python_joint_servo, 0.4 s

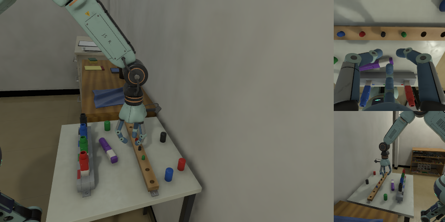R joints 4 35 99 0 39 114, 505 -41 91, 0 -1 -100, -48 -88 1, 34, tips 0 -25 146, 22 12 146, -21 13 146. Torso joints 289. Base. Camera 375 -611 519, 36 81 -46, 93 -35 11
arm.servo_j([0.076, 0.619, 1.721, 0.005, 0.683, 1.996])
arm.gripper.move(0.034)
arm.move_thumb(0.000, -0.025, 0.146)
arm.move_index(0.022, 0.012, 0.146)
arm.move_middle(-0.021, 0.013, 0.146)
torso.move(0.289)
base.move(0.000, 0.000, 0.000)

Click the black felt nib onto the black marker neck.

arm.servo_j([0.044, 0.732, 1.585, 0.006, 0.698, 1.946])
arm.move_thumb(0.000, -0.026, 0.146)
arm.move_middle(-0.022, 0.013, 0.146)
